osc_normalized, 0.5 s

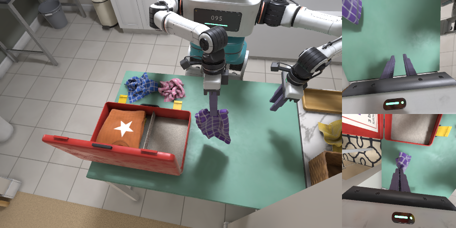R 582 79 274, 28 13 -95, -95 -9 -30, 3. L 417 304 152, 2 -13 -99, -99 -11 0, 30. Base. Camera 979 109 932, -46 -23 -86, -29 95 -9

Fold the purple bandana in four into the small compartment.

[-0.116, 0.032, -0.366, -0.053, 0.061, 0.003, 1.00, 0.000, 0.000, 0.000, 0.000, 0.000, 0.000, 0.53, 0.000, 0.000, 0.000]
